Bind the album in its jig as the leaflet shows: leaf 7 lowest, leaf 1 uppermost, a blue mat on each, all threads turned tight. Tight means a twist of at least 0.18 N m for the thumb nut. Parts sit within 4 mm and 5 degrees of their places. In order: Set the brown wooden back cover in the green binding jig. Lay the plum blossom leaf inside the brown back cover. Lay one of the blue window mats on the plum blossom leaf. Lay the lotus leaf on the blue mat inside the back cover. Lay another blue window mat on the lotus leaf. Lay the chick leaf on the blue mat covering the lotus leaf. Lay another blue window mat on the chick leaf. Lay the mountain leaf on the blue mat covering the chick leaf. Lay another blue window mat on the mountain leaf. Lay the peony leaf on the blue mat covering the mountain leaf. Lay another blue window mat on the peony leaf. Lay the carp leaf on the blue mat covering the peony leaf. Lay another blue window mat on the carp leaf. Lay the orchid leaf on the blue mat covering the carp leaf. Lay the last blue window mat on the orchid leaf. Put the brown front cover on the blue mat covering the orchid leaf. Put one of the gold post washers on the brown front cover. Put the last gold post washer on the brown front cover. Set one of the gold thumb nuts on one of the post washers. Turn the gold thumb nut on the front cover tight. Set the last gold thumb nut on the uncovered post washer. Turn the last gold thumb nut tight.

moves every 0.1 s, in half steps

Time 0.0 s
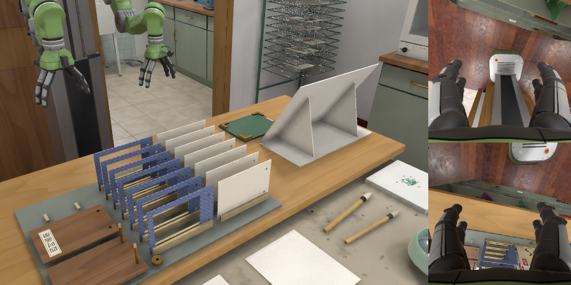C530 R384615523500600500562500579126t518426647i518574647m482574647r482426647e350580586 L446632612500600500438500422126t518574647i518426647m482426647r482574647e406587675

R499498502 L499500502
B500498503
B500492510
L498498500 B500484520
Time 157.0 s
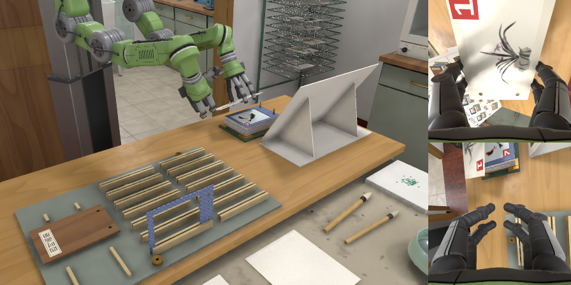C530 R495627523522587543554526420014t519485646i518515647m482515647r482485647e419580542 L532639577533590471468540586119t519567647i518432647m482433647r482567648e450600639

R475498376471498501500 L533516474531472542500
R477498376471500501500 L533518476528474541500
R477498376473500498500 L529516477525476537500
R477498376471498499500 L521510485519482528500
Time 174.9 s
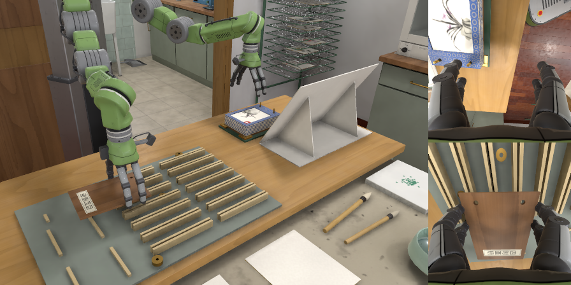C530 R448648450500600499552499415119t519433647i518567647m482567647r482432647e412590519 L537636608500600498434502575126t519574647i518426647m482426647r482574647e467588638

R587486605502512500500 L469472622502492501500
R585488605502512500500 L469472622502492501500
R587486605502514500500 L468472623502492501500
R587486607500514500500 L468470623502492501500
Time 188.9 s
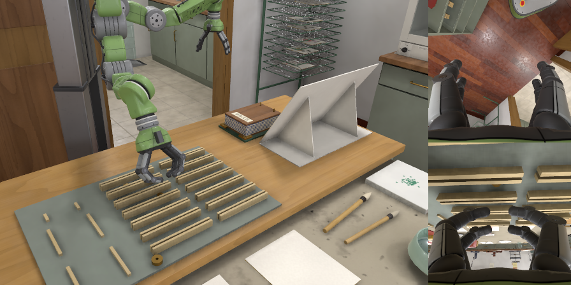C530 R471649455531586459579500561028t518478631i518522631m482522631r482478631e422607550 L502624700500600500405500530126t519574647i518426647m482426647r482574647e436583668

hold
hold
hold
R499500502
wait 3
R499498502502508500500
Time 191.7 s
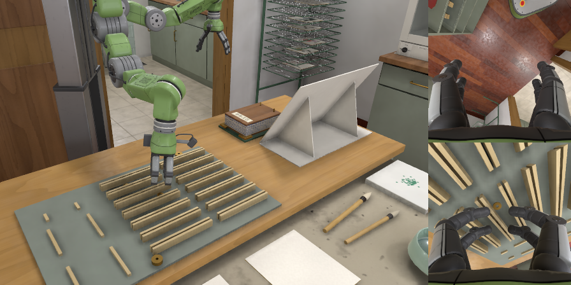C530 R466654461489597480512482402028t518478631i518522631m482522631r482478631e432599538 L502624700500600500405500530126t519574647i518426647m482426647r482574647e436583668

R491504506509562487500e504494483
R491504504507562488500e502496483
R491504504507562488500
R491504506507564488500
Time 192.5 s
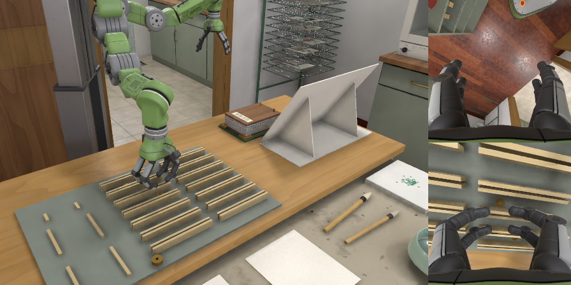C530 R464656463497600498429497429028t518478631i518522631m482522631r482478631e431596533 L502624700500600500405500530126t519574647i518426647m482426647r482574647e436583668

R495500503503528495500
hold
hold
R498500500500500498500
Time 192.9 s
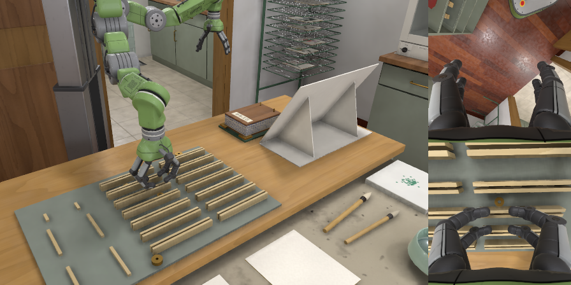C530 R463656463499600500421499439028t518478631i518522631m482522631r482478631e431595533 L502624700500600500405500530126t519574647i518426647m482426647r482574647e436583668

hold
R498498500500500500500
hold
hold
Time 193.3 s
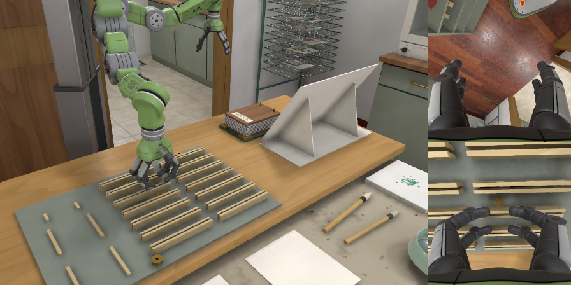C530 R463656463500600500421500439028t518478631i518522631m482522631r482478631e430595533 L502624700500600500405500530126t519574647i518426647m482426647r482574647e436583668

R498506500
R498514500
R498526500
R498532500
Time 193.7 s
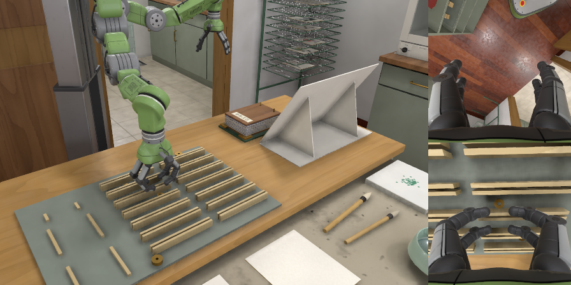C530 R463659463500600500421500439028t518478631i518522631m482522631r482478631e431596533 L502624700500600500405500530126t519574647i518426647m482426647r482574647e436583668

R499532502
R499526502
R498516500
R498508500t500505500i500497500m500497500r500503500
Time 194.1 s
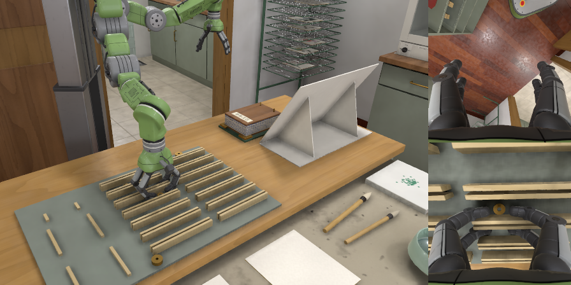C530 R463665463500600500421500439028t518478631i518522631m482522631r482478631e431598533 L502624700500600500405500530126t519574647i518426647m482426647r482574647e436583668

Rt500507500i500495500m500495500r500505500
Ri500495500r500505500
Ri500495500m500495500r500505500
Rt500502500i500495500m500495500r500505500
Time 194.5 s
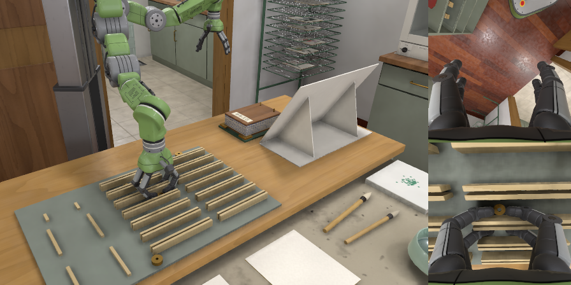C530 R463665463500600500421500439016t518485631i518517631m482517631r482483630e431598533 L502624700500600500405500530126t519574647i518426647m482426647r482574647e436583668

Rr500504500
Rt500498500i500499500m500499500r500501500
Rt500505496i500489494m500490494r500509494
Rt500512492i500480487m500481487r500518487
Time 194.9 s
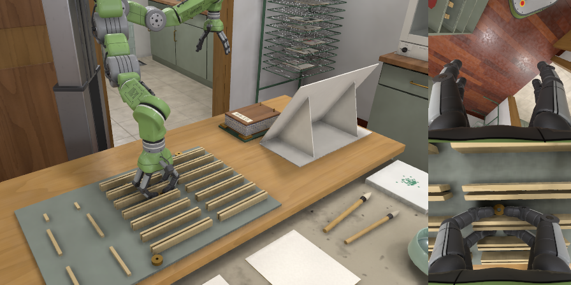C530 R463665463500600500421500439013t518485630i518514630m482512629r482488629e430598533 L502624700500600500405500530126t519574647i518426647m482426647r482574647e436583668

Rt500516490i500476483m500478485r500522485
Rt500515491i500477485m500487492r500514492
R498498500t500514492i500479488m500489495r500511495
R498492500t500511494i500482491m500492497r500508497
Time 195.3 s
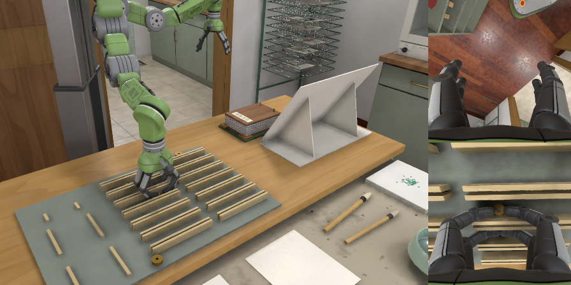C530 R463665463500600500421500439013t518485631i518514631m482506626r482495626e430598533 L502624700500600500405500530126t519574647i518426647m482426647r482574647e436583668

R498482500t500509495i500486493m500495498r500504499
R501468504t500507496i500489494m500498499r500502500
R513460522500496500500t500505497i500492496m500500501r500499501
R527460545500492500500t500504498i500494497m500502501r500498502
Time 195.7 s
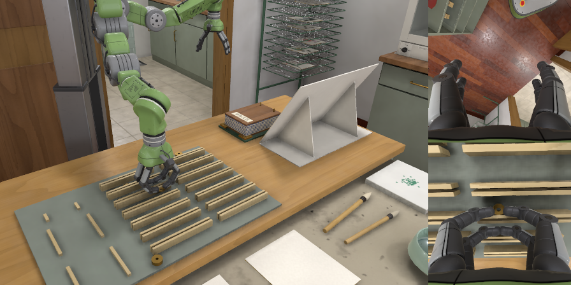C530 R465660465500600500422500438013t518485631i518513631m482507628r482494628e430596534 L502624700500600500405500530126t519574647i518426647m482426647r482574647e436583668

R547468575500486500500t500503498i500495497m500502501r500497501e500502541
R564474598502480500500i500496498m500503501r500497501e499506549
R573480610502478501500t500502498i500497498m500503501
R576482611502478501500t500502499r500498501
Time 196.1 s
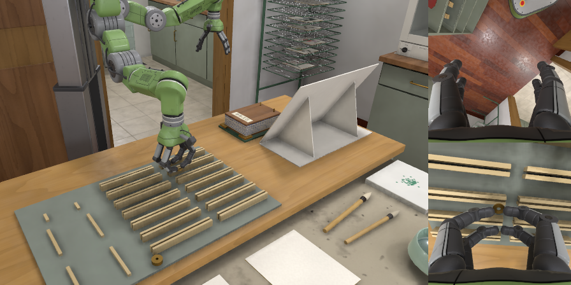C530 R477654483499600500430499429013t518485631i518513631m482509629r482490629e430597544 L502624700500600500405500530126t519574647i518426647m482426647r482574647e436583668

R574482614502478500500m500502501r500498501
R574482614502478500500
R574482614504478499500m500499500r500501500
R577482615504478499500t500503498i500496498
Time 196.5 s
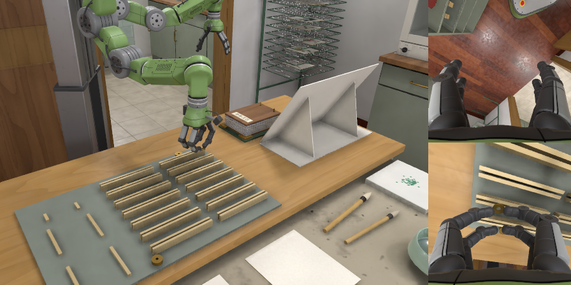C530 R492650507499600500442499418013t518485631i518513631m482511630r482489630e430595551 L502624700500600500405500530126t519574647i518426647m482426647r482574647e436583668

R575482616502478500500t500504498i500495498m500497499r500503499e522494513
R573484616502476500500m500498499e528494512
R573482616502476500500e536490512
R574482614503478497500m500501500r500499500e544486512
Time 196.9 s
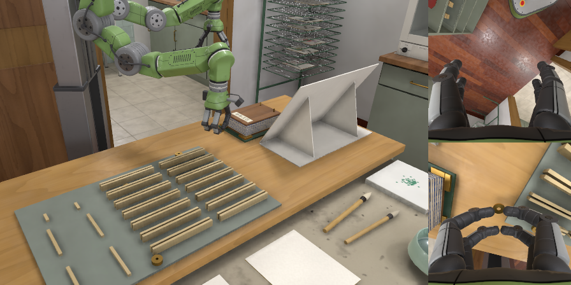C530 R508647531498600499457498410013t518485631i518514631m482509629r482492629e436593554 L502624700500600500405500530126t519574647i518426647m482426647r482574647e436583668

R573484616503478497500t500503499i500496498e551488517
R573484616501478498500m500502501r500498501e558486521
R573486618501476498500t501502499e564484526
R573488618501476498500i499497499e569480531
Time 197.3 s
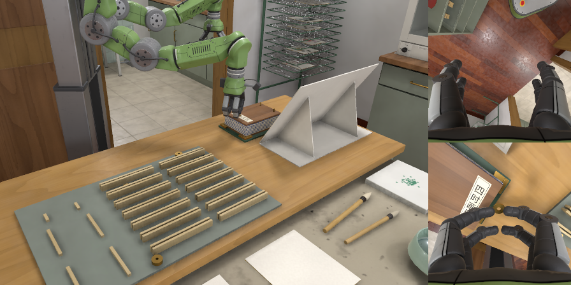C530 R523644555499600499472499404013t518485631i518514631m482510630r482490630e447590558 L502624700500600500405500530126t519574647i518426647m482426647r482574647e436583668

R573492618501478498500t500502499e574480536 Le502498501
R573492616501478498500
R570492613501478498500r500499501
R564492604501480498500
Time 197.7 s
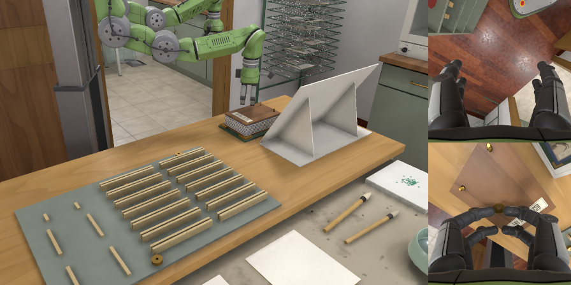C530 R538643579499600499488499401013t518485631i518514632m482510630r482490630e462585567 L502624700500600500405500530126t519574647i518426647m482426647r482574647e435583668

R548494579501484498500
R531496552501490498500m500501501
R516498523
hold
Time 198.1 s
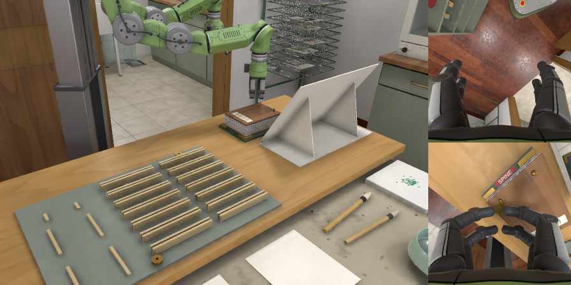C530 R545642592500600499496499400013t518485631i518514632m482511630r482489631e470581573 L502625701500600499405500530126t519574647i518426647m482426647r482574647e435583668

R498498499502500500500
hold
hold
R500498498
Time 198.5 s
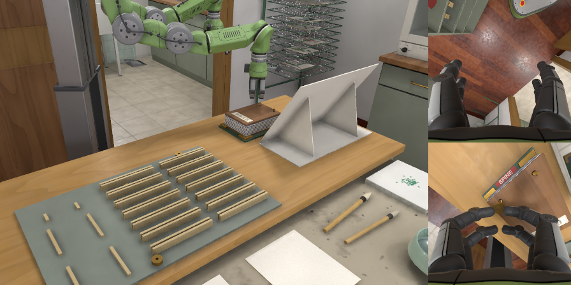C530 R545642592500600500496500400013t518485631i518514632m482511631r482489631e470580573 L502624700500600499405500530126t519574647i518426647m482426647r482574647e435583668

hold
hold
R499498496
hold
hold
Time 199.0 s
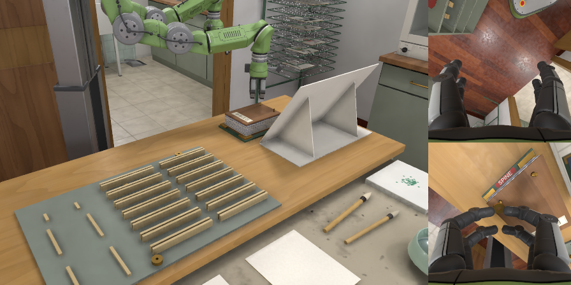C530 R546642591500600500496500400013t518485631i518514632m482511631r482489631e471580572 L502624700500600499405500530126t519574647i518426647m482426647r482574647e435583668

R498498499
hold
R498502499e502488500
R498510499e502492500 Le502494500
R497516497
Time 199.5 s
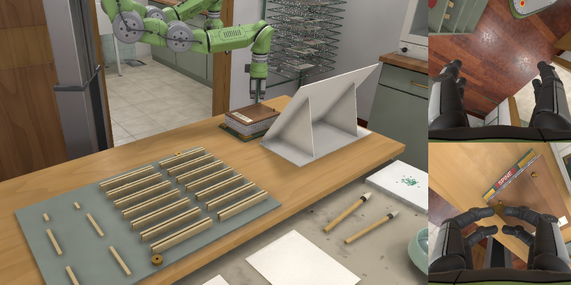C530 R546643591500600500496500400013t518485631i518514632m482511631r482489631e471579572 L502624700500600500405500530126t519574647i518426647m482426647r482574647e435582668

R497522497
R499518496
R497516497
R498514499
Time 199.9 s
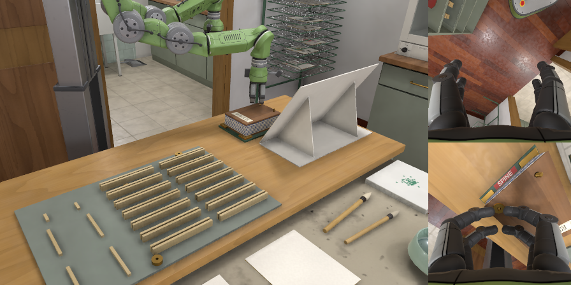C530 R546647591500600500496500400013t518485631i518514632m482511631r482489631e471581572 L502624700500600499405500530126t519574647i518426647m482426647r482574647e435582668

R498514499
R498512499
R498506499
hold
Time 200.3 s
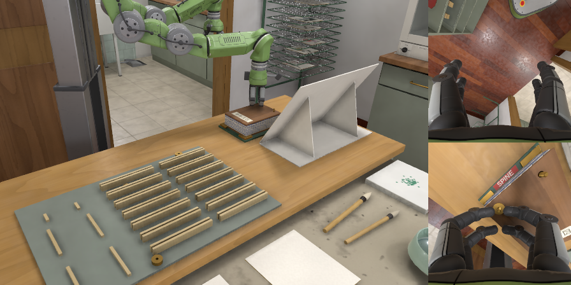C530 R546650591500600500496500400013t518485631i518514632m482511631r482489631e471581572 L502624700500600499405500530126t519574647i518426647m482426647r482574647e435582668

R498500499
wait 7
Rt500501500i500499500
Rt500501500i500499500
Rt500499500i500501500m500501500r500499500
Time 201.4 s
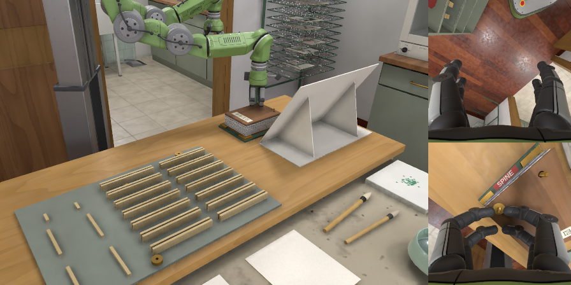C530 R546650591500600500496500400013t518485631i518514632m482511631r482489631e471581572 L502624700500600499405500530126t519574647i518426647m482426647r482574647e435582668

Rt500498500i500502500m500502500r500498500
Rt500497500i500503500m500503500r500497500
Rt500493499i500507499m500509500r500491500
Rt500495499
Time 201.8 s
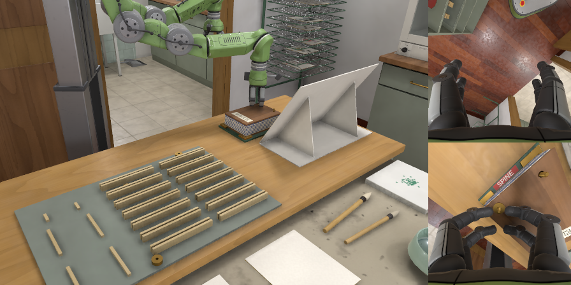C530 R546650591500600500496500400020t518481631i518517632m482515631r482485631e471581572 L502624700500600499405500530126t519574647i518426647m482426647r482574647e435582668

hold
R496500501r500497500
hold
R498496499
